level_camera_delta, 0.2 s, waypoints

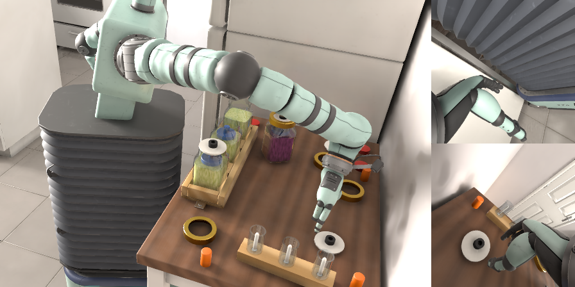R 285 643 697, -1 100 0, -52 0 -86, 29, tips 13 11 105, 13 68 106, 6 37 62. L -207 1008 1489, 0 100 0, -68 0 73, 81, tips 13 10 103, 18 -89 104, 3 -89 105. Base. Camera 1521, 4 55 84, 100 -8 0

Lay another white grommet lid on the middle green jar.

R522512486500487499501t500500500i500499500m500500500 L500500500 B500500500
